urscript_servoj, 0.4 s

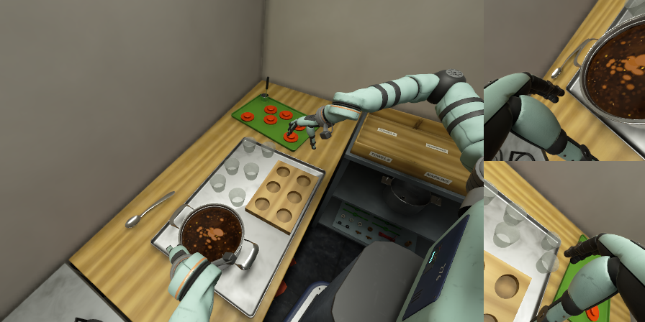R joints 81 74 -68 119 -144 84 -135, 518 -217 223, 0 0 -100, 100 0 0, 81, tips 13 -10 103, 18 89 104, 3 90 105. L joints 39 76 -31 122 76 -84 79, 486 297 165, 0 0 -100, -100 0 0, 81, tips 13 10 103, 18 -89 104, 3 -90 105. Torso joints 240. Base. Camera 258 321 772, 47 -46 -76, -71 -70 -2
servoj([1.4117, 1.2990, -1.1815, 2.0796, -2.5193, 1.4716, -2.3531]) # right
rq_move(0) # right
set_thumb([0.013, -0.010, 0.103]) # right
set_index([0.018, 0.089, 0.104]) # right
set_middle([0.003, 0.090, 0.105]) # right
servoj([0.6821, 1.3279, -0.5470, 2.1356, 1.3310, -1.4736, 1.3706]) # left
rq_move(0) # left
set_thumb([0.013, 0.010, 0.103]) # left
set_index([0.018, -0.089, 0.104]) # left
set_middle([0.003, -0.090, 0.105]) # left
set_torso([0.240])
set_base([0.000, 0.000, 0.0000])

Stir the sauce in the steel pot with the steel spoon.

servoj([1.4129, 1.2993, -1.1816, 2.0828, -2.5210, 1.4741, -2.3514]) # right
servoj([0.6794, 1.3307, -0.5452, 2.1378, 1.3308, -1.4712, 1.3706]) # left
set_base([0.040, -0.036, 0.0429])
